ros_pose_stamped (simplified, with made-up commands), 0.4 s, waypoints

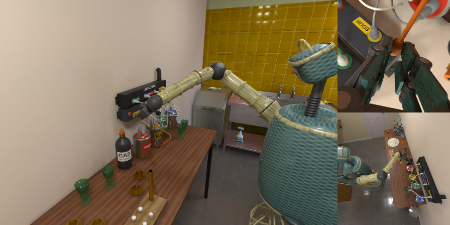R 934 -56 363, 67 -46 -58, 14 85 -51, 15. Base. Camera 335 908 804, 36 -86 -35, -92 -39 1
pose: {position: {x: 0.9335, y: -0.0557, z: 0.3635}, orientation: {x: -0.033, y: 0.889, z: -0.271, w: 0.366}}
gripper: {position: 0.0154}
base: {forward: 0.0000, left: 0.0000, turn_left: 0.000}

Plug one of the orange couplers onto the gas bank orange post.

pose: {position: {x: 1.0006, y: -0.0490, z: 0.3870}, orientation: {x: -0.102, y: 0.874, z: -0.280, w: 0.383}}
gripper: {position: 0.0000}
